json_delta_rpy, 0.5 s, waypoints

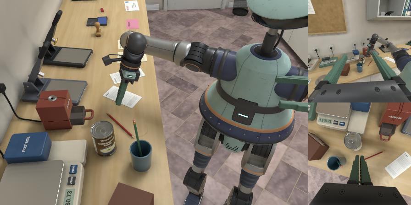R 334 -421 201, 34 -18 -92, -75 -65 -14, 3. L 315 67 430, 24 -97 -7, -97 -24 5, 80. Camera 879 0 847, -64 -32 -69, -45 89 0

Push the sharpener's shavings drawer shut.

{"right": {"position": {"x": -24.7, "y": -109.3, "z": -51.0}, "rotation": {"roll": -3.4, "pitch": 5.1, "yaw": -6.8}, "grip": 0.00}, "left": {"position": {"x": 0.2, "y": -0.2, "z": 0.0}}}
